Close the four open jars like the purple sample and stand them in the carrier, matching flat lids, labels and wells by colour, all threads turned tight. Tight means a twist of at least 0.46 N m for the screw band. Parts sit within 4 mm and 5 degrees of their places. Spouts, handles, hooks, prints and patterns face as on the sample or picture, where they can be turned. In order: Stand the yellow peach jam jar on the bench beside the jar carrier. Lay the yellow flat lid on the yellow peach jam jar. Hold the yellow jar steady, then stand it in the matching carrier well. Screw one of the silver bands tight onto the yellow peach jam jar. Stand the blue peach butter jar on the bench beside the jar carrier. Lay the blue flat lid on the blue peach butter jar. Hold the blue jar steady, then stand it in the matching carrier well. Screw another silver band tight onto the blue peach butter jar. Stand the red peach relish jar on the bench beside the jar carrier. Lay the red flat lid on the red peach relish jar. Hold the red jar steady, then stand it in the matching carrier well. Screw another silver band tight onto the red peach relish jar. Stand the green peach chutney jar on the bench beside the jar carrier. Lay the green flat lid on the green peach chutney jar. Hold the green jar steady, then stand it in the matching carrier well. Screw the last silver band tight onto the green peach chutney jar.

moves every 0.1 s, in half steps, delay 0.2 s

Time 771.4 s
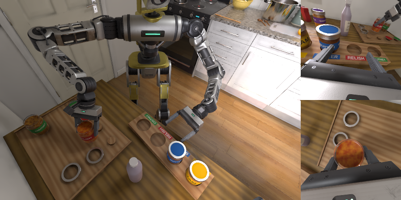C550 R442648325492587451401500515069e392580396 L532651331419529450447500585101e608639425

R581500580500488500500 L400504562500524500500e467520490
R579500579500488500500 L400504562501524503500
R576506576498486499500 L401502560501524503500
R564528565498488499500 L404502560498524504500
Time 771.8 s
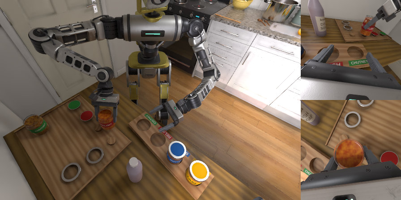C550 R459649342497587450400500506069e395580393 L511652345411530464463500593101e603642423

R548550548500492500500 L413502555497522505500
R527552527e528526474 L436502540500516504500
R509538509e515516487 L459500524499510502500
R499520502 L480500513
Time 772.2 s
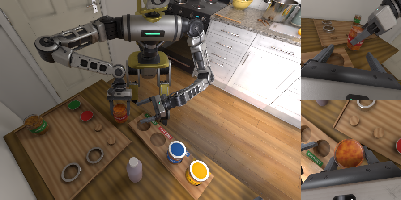C550 R472656354501586450400500498069e402584385 L491652357406527479479500598101e594646420

R500510500
hold
hold
hold
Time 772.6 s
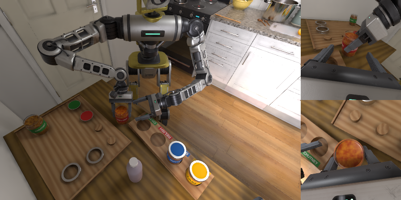C550 R472660355501586449400500498069e404587384 L487652360405526482481501598101e591647420

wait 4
L501500498
hold
hold
hold
R499506502500500500529
hold
hold
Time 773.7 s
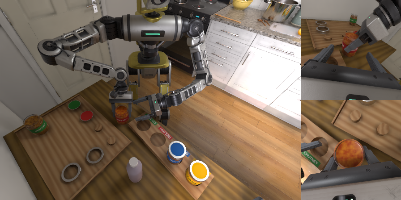C550 R472660355501586449400500498069e404587383 L488652360405526482481500598101e591647420

hold
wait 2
R498486499
R500468496
R502444479
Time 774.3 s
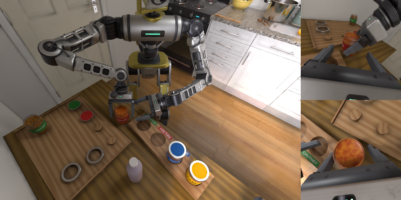C550 R472660355501586449400500498098e404587383 L488652359405526482481500598101e591647420

R498430459
R477426457502498501500e476454526
R453434468504498500500e457460546
R426460492507498499500e439482570
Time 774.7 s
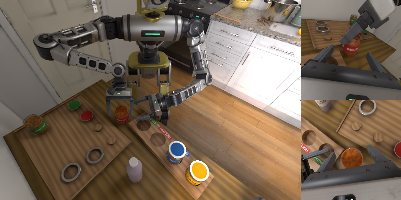C550 R471648349501586450400500498098e402582385 L488653359405526482481500598101e591647420

R406488514509498500500
R395512527508498502500
R398526526506496501500
R403540526508496502500
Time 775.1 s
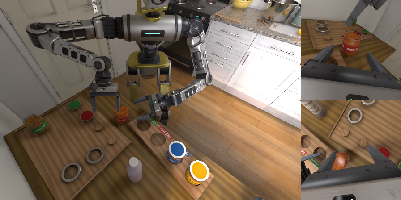C550 R454641349502589454400500496098e390577399 L488652360405526482481500598101e591647420

R408552524508498502500
R419560520506498501500
R429560518506498501500
R446546514
